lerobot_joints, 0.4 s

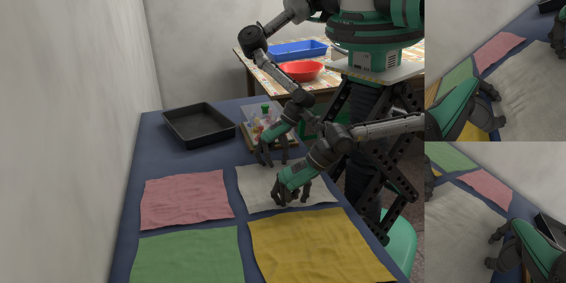R joints 69 14 -110 97 24 -84 124, 413 27 16, 6 8 -100, 93 -36 3, 37, tips 15 14 125, 24 55 126, 7 76 126, -10 40 66, -21 38 59. L joints 17 45 -32 94 52 -46 -2, 490 219 16, -1 -10 -99, -90 43 -3, 34, tips 15 -13 124, 24 -58 126, 6 -68 125, -10 -40 66, -22 -39 60. Torso joints 321. Base. Camera 968 875 608, -34 -83 -44, -89 43 -11
{"right_j1.pos": 68.8, "right_j2.pos": 14.5, "right_j3.pos": -109.9, "right_j4.pos": 97.2, "right_j5.pos": 24.3, "right_j6.pos": -83.6, "right_j7.pos": 124.0, "right_grip.pos": 38, "right_thumb_x.pos": 14.7, "right_thumb_y.pos": 13.7, "right_thumb_z.pos": 124.5, "right_index_x.pos": 24.0, "right_index_y.pos": 54.7, "right_index_z.pos": 126.1, "right_middle_x.pos": 6.5, "right_middle_y.pos": 75.9, "right_middle_z.pos": 125.8, "right_ring_x.pos": -9.8, "right_ring_y.pos": 40.1, "right_ring_z.pos": 66.1, "right_little_x.pos": -21.4, "right_little_y.pos": 38.5, "right_little_z.pos": 59.1, "left_j1.pos": 17.3, "left_j2.pos": 44.9, "left_j3.pos": -31.6, "left_j4.pos": 94.2, "left_j5.pos": 52.4, "left_j6.pos": -45.5, "left_j7.pos": -1.8, "left_grip.pos": 36, "left_thumb_x.pos": 15.2, "left_thumb_y.pos": -13.4, "left_thumb_z.pos": 124.1, "left_index_x.pos": 23.9, "left_index_y.pos": -57.6, "left_index_z.pos": 125.6, "left_middle_x.pos": 6.2, "left_middle_y.pos": -67.7, "left_middle_z.pos": 125.2, "left_ring_x.pos": -9.7, "left_ring_y.pos": -40.2, "left_ring_z.pos": 65.9, "left_little_x.pos": -21.5, "left_little_y.pos": -38.9, "left_little_z.pos": 60.0, "t1.pos": 320.7, "forward.pos": 0.0, "left.pos": 0.0, "turn_left.pos": 0.0}

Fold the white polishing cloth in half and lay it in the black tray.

{"right_j1.pos": 68.5, "right_j2.pos": 14.2, "right_j3.pos": -110.0, "right_j4.pos": 96.4, "right_j5.pos": 24.1, "right_j6.pos": -83.2, "right_j7.pos": 123.9, "right_grip.pos": 9, "right_thumb_x.pos": 16.1, "right_thumb_y.pos": 36.1, "right_thumb_z.pos": 120.5, "right_index_x.pos": 21.1, "right_index_y.pos": 41.9, "right_index_z.pos": 121.5, "right_middle_x.pos": 6.0, "right_middle_y.pos": 65.8, "right_middle_z.pos": 122.8, "right_ring_x.pos": -9.8, "right_ring_y.pos": 40.1, "right_ring_z.pos": 64.1, "right_little_x.pos": -20.7, "right_little_y.pos": 39.0, "right_little_z.pos": 58.1, "left_j1.pos": 17.3, "left_j2.pos": 44.7, "left_j3.pos": -31.8, "left_j4.pos": 93.6, "left_j5.pos": 52.6, "left_j6.pos": -45.1, "left_j7.pos": -2.3, "left_grip.pos": 29, "left_thumb_x.pos": 15.2, "left_thumb_y.pos": -15.3, "left_thumb_z.pos": 124.1, "left_index_x.pos": 24.1, "left_index_y.pos": -47.8, "left_index_z.pos": 124.4, "left_middle_x.pos": 6.2, "left_middle_y.pos": -67.3, "left_middle_z.pos": 125.0, "left_ring_x.pos": -9.7, "left_ring_y.pos": -40.6, "left_ring_z.pos": 66.1, "left_little_x.pos": -20.8, "left_little_y.pos": -39.5, "left_little_z.pos": 59.3, "t1.pos": 320.4, "forward.pos": 0.0, "left.pos": 0.0, "turn_left.pos": 0.0}
